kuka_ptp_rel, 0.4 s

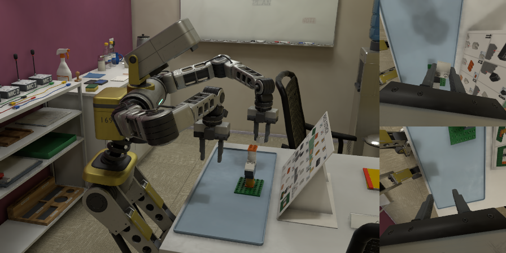R joints 113 59 -97 129 -72 93 -12, 323 -207 190, 0 0 -100, 99 -15 0, 46. L joints 108 20 -106 80 -72 83 -51, 499 80 161, 0 0 -100, 95 -30 0, 31. Torso joints 311. Base. Camera 411 -1484 742, -12 94 -33, 99 13 1

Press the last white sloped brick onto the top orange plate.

R: PTP_REL {A1 0.04, A2 -0.06, A3 0.02, A4 -0.05, A5 0.06, A6 0.03, A7 0.01}
L: PTP_REL {A1 4.67, A2 -10.77, A3 2.30, A4 -4.29, A5 5.56, A6 2.91, A7 12.45}
L: GRIP(0.6)
